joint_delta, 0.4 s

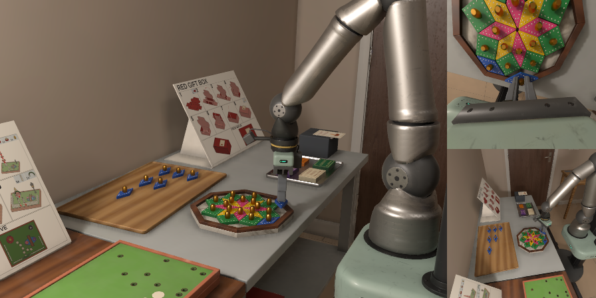R joints 20 4 16 141 -2 35 -26, 341 -25 60, 0 0 -100, 38 -92 0, 12. Torso joints 409. Camera -93 1085 526, 46 -84 -28, -88 -48 1

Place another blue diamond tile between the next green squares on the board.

R496529496511483457515488
